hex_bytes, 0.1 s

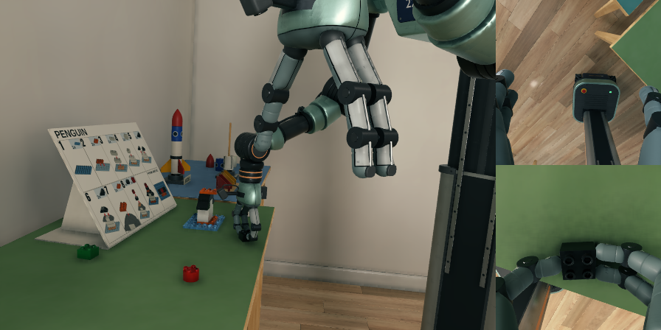R 16 343 1015, 0 100 0, -35 0 93, 29, tips 0 -23 129, 12 23 130, -12 23 130. L 58 35 367, 0 100 0, -53 0 85, 126, tips 0 75 145, 12 -74 147, -12 -74 147. Base. Camera 349, 1 15 99, 100 -6 0

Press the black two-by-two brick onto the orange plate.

800800800800800800C208008197F5800800800800800800800800800800800800000800800800800800800800800800800800800
